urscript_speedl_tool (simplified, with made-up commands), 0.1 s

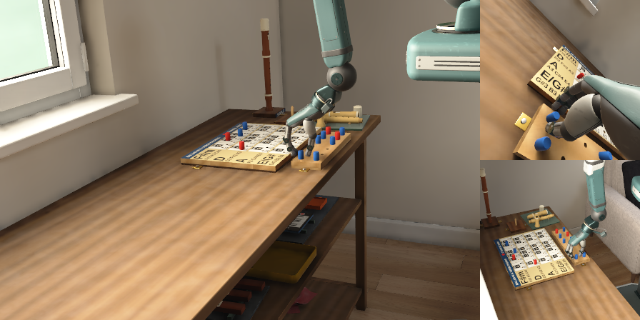R 133 496 1566, -1 100 0, -87 -1 49, 25, tips 15 27 125, 24 66 126, 7 67 125. Base. Camera 1318, -2 31 95, 100 7 0

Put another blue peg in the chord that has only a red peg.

speedl(in_tool([0.009, 0.005, 0.001, 0.00, 0.00, 0.00]), a=5)
rq_move(203)
set_thumb([-0.001, 0.049, 0.000])
set_index([0.001, -0.045, 0.001])
set_middle([0.000, -0.033, 0.000])
set_base([0.000, 0.000, 0.00])
